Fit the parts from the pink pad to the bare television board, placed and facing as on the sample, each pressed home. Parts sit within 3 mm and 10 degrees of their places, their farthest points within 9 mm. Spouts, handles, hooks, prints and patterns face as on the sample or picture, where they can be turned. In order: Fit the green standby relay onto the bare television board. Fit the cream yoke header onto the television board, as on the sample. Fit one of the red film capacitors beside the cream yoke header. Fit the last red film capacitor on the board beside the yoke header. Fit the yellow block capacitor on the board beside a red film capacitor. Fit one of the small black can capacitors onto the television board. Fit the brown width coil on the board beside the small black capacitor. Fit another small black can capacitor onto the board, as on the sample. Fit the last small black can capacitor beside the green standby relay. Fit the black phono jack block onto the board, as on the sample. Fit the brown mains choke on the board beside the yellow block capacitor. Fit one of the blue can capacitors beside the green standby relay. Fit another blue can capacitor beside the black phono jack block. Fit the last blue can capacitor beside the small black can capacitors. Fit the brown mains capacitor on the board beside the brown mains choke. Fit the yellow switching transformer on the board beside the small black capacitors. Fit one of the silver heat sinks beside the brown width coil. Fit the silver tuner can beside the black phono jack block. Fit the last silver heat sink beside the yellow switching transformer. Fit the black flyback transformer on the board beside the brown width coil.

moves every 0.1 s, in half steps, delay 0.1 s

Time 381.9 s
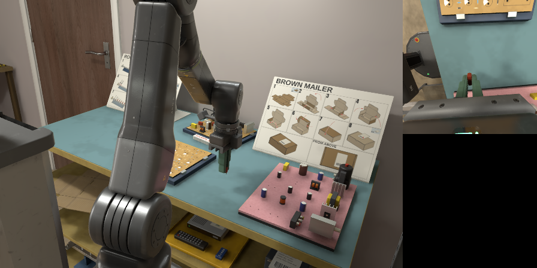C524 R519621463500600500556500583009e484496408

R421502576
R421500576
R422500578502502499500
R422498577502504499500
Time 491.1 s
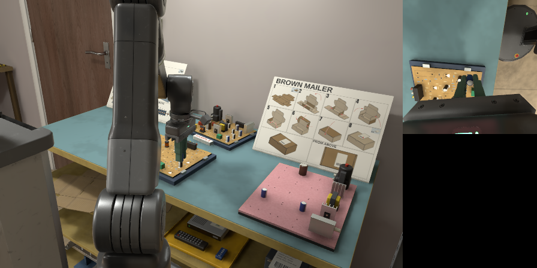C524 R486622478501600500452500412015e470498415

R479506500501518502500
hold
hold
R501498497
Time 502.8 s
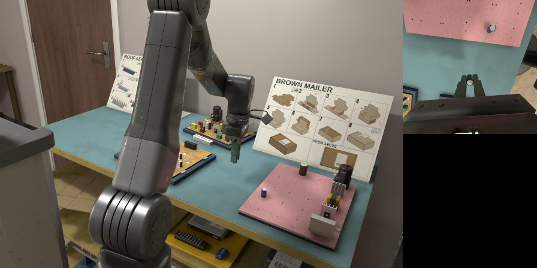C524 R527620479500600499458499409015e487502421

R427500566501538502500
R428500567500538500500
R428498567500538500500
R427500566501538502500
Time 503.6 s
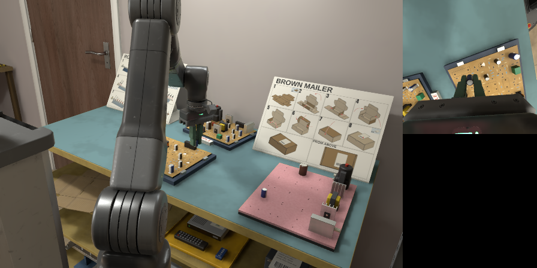C524 R498621506500600499419500442015e476509434

R474510522501528502500
R487504510502518499500
R497502502
R500500500500502500500
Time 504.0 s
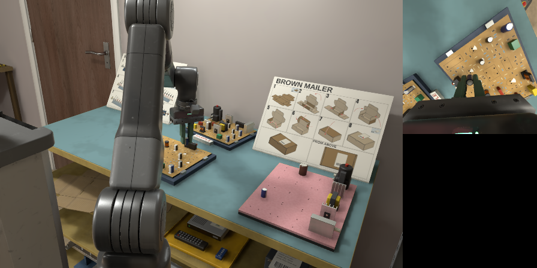C524 R491623512500600500408500460015e473512438

hold
R501498497
hold
hold
R502498496
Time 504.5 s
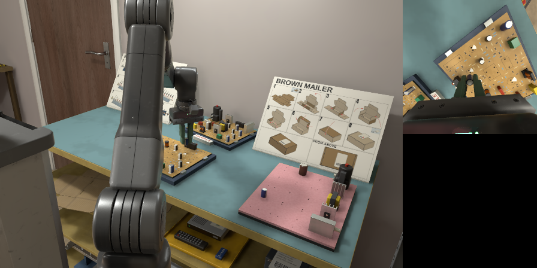C524 R491624512500600500408500461015e473512439

R504498495
hold
hold
hold
R501506497
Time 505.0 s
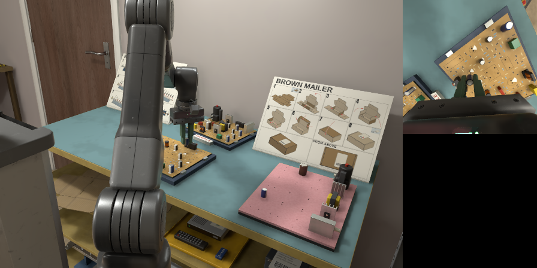C524 R492624512500600500408500461015e473512438

R501514497
R501524497
R501528497
R501522497
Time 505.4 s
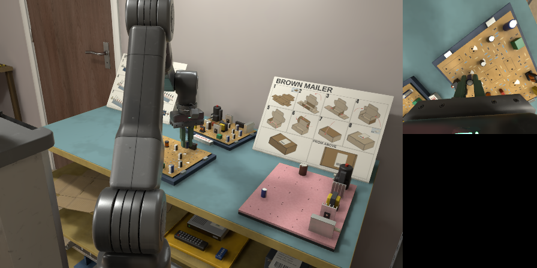C524 R492628512500600499408500461015e473513440

R501514497
R501510497
R501512497
R499516498
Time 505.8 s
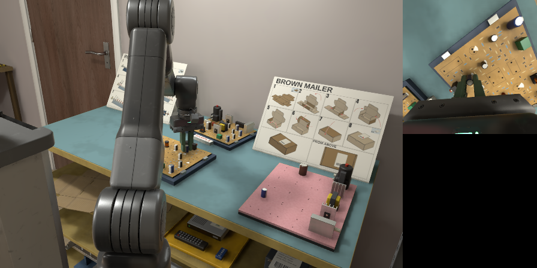C524 R492631512500600500408500461015e473515442

R499522498
R501532497
R501532497
R501536497
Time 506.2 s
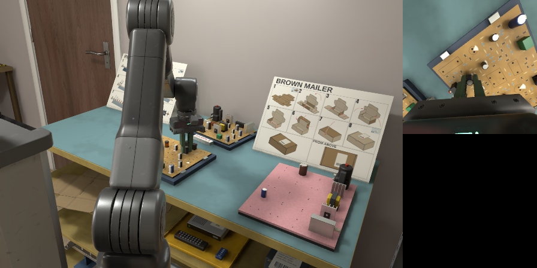C524 R491632512500600500408500461015e473515443

hold
R501528497
R501520497
R501518497
hold
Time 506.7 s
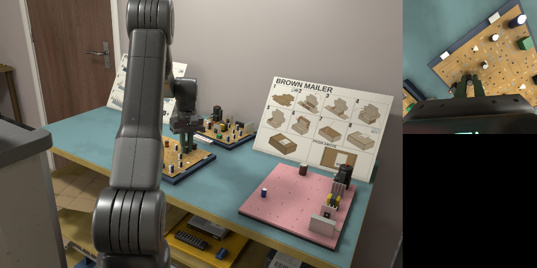C524 R491632512500600500408500461015e473515443

hold
R501506497
R501498497
R501496497
hold
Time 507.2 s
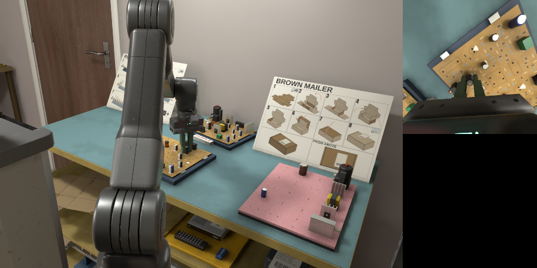C524 R491632512500600500408500461015e473515442

hold
R501496497500500500512
hold
hold
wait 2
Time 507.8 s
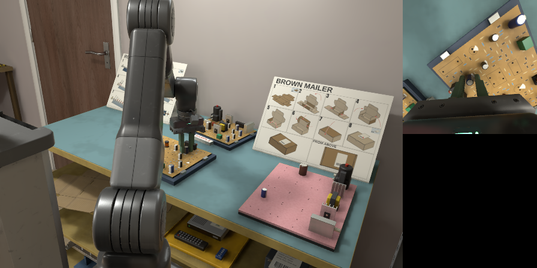C524 R492632512500600500408500461027e473515442

R501498497
R501492495500498500500
R502480492501492502500
R508466482501482502500
R517456465500472500500
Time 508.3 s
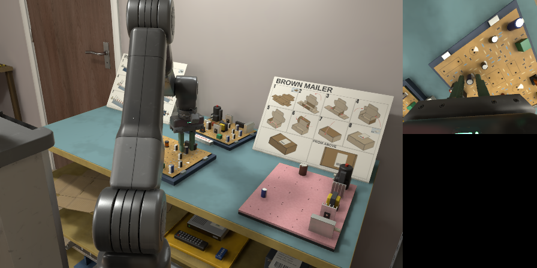C524 R492630511500600500409500459027e473514441

R526462450500464500506
R534480439500462500500
R541494432500462500500
R546498432500462500500
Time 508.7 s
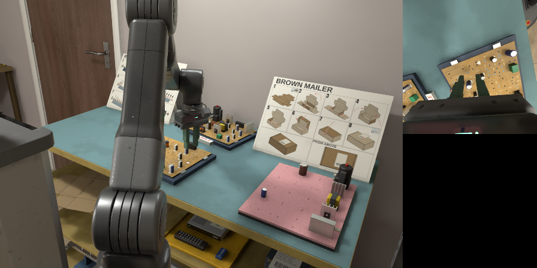C524 R497623502500600500421500438027e475507432

R550498434500462500500
R553500437500462500500
R557500439500462500500
R558498441500464500500
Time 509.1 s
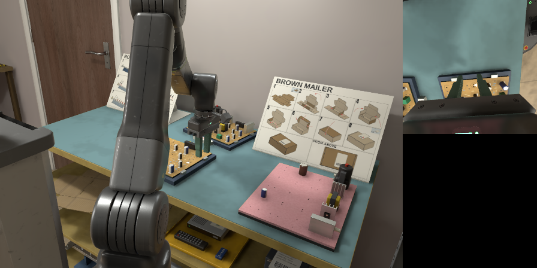C524 R507623489500600500442500419033e480503425

R559498442499464498500
R560498444499462498500
R561498446500462500500
R562500448500462500500
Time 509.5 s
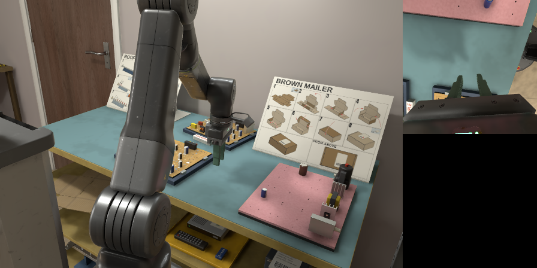C524 R522623475500600500470500405033e487500418

R562500448500462500500
R562498448499462498500
R562498448499462498500
R561500446500462500500
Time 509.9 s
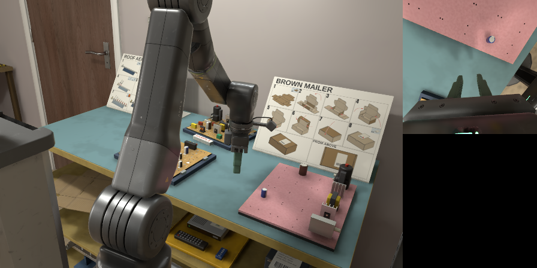C524 R535623464500600500497500400033e492500414

R558502448500462500500
R552506451500462500500
R543510459499462498500
R532514468499462498500
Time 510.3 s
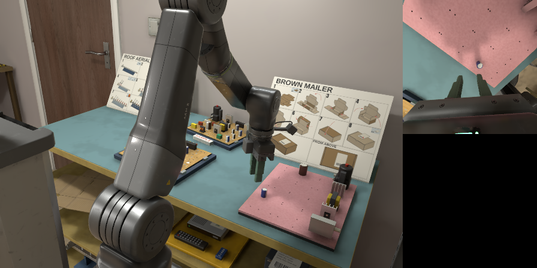C524 R547624454499600500525500403033e498500411

R519512477500468500500
R511508487500478500500
R503504494500486500500
hold
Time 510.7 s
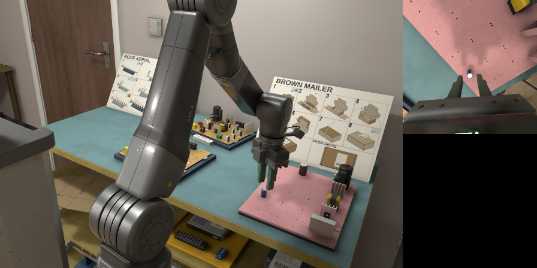C524 R551626450500600500543500410033e501501411

hold
hold
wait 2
R497498502
hold
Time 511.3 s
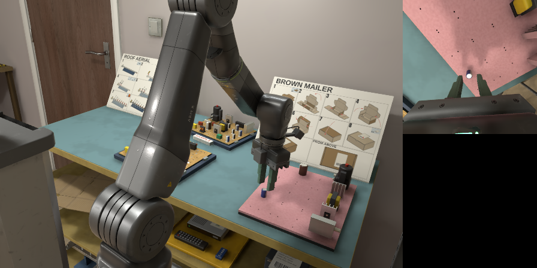C524 R551627450499600500546500411033e501501411

hold
R499500498
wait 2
R499508498
R499518498
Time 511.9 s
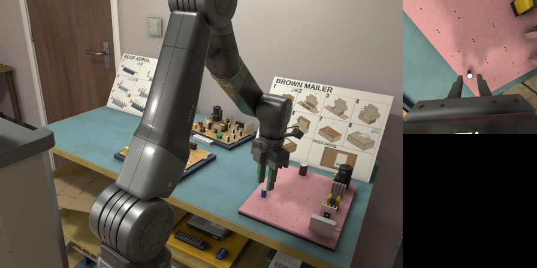C524 R551627450500600500546500411033e501501412

R500530500
R500534500
R499526498
R499512498
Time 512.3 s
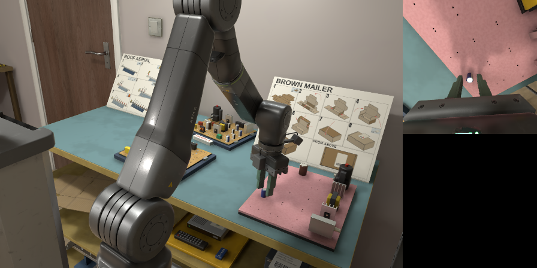C524 R551634450499600500546500411033e504504415

R499504498
hold
hold
R499498498501500497493
